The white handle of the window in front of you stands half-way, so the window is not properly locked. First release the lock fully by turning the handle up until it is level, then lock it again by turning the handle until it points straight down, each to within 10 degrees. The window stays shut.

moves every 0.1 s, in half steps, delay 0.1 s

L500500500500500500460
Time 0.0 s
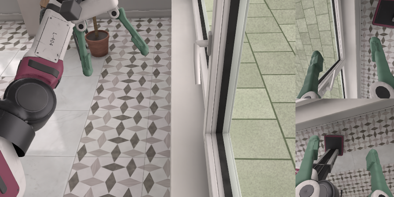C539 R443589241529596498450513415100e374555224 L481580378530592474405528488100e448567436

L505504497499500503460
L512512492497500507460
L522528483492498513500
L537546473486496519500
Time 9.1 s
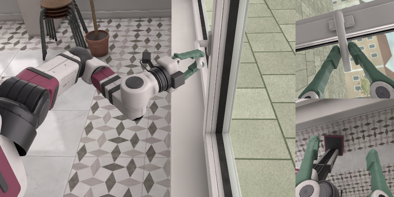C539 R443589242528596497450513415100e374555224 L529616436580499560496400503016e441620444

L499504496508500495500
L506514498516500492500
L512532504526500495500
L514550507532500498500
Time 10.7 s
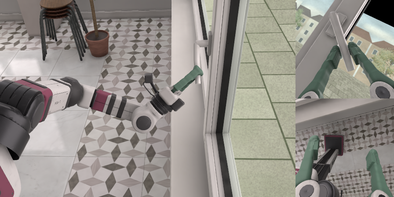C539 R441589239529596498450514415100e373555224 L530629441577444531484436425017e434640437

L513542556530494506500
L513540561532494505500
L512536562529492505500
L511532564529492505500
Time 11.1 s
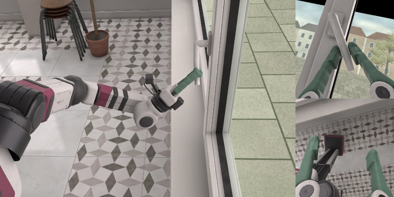C539 R441589238529596499450514415100e373555225 L530632446576436513483462409017e439638437

L511528567530492502500
L511524567530492502500
L512520569530492502500
L511516567525492502500
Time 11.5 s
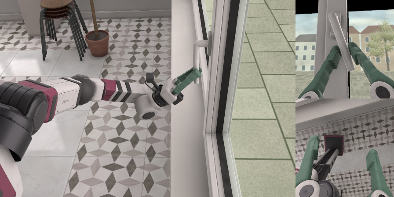C539 R442589238529596499450514415100e373555225 L530634450575434498484485403017e444638436

L509512561516492502500
L508510552506492501500
hold
L507508543497492502500
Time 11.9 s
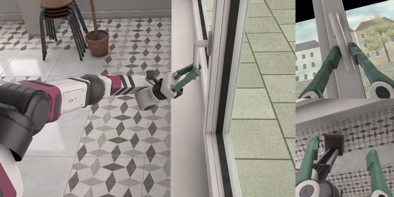C539 R442589238529596499450514415100e373555225 L530635454575435487484502401017e451637435

hold
hold
L508508549
L508508557
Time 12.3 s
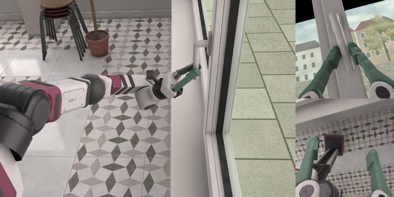C539 R442589238529596499450514415100e373555225 L530635454575436486484503401016e451636435

L508508552
hold
L508508545491494501500
hold
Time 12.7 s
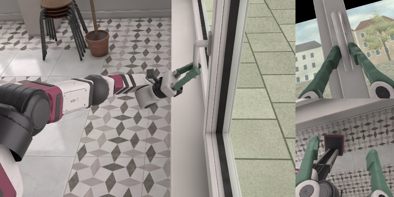C539 R442589238529596499450514415100e373555225 L530635456575436486485504401016e454636434

hold
L501522535494494502540
L499518524494494502540
L498516516492494503540
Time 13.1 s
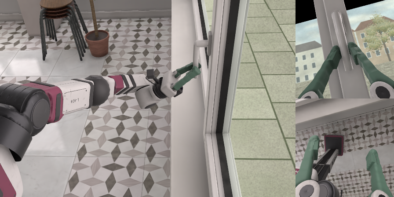C539 R442589238529596499450514415100e373555225 L530635456575435486485503401016e454637433

L497514507494496502540
L498512501497498502540
L499502491498500501540
L497496488498500501540
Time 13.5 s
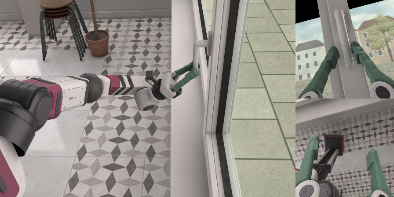C539 R443588242529596497450513414100e374555224 L530637457576436490487500401034e447637436

L492496488500500500540
L484498494502500499540
L474502500501498497540
L457502507499496498535
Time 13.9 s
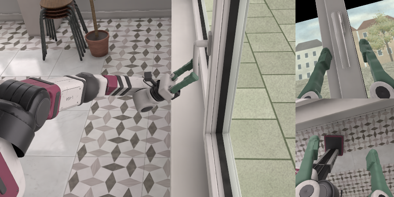C539 R443589240529596498449513415100e374556224 L528637454576436490487501401065e445636437

L442502507499496498500
L435498507499494498500
L437496506497494499500
L449494502498494501500
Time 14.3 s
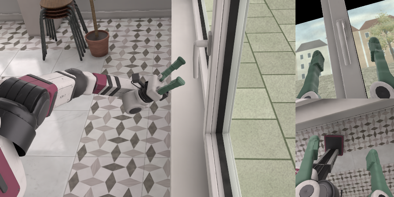C539 R443588241528596498450513415100e374555224 L515637456576435494492499400100e431633441

L468496502
L485500503499498498500
hold
hold
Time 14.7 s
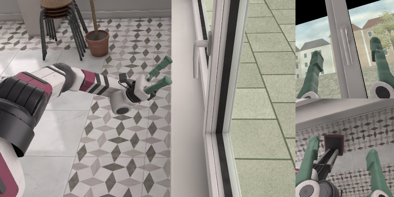C539 R443589241529596498450513415100e374555224 L508636456576435497494498400100e427631442

hold
hold
hold
hold
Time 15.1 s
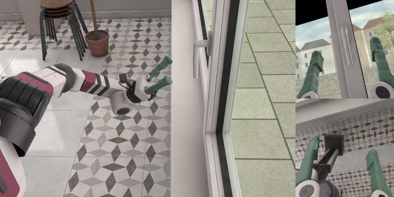C539 R443589241529596498450513415100e374555224 L509636457576435497494498400100e427631442

hold
hold
hold
hold
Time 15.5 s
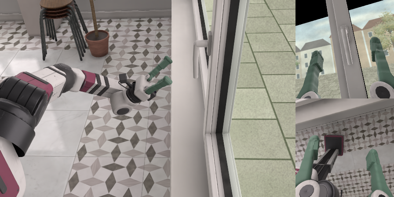C539 R443589241529596498450513415100e374555224 L509636457576435497494498400100e427631442

hold
hold
hold
hold
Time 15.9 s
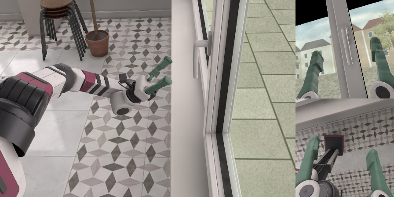C539 R443589241529596498450513415100e374555224 L509636456576435497494498400100e427631442

done
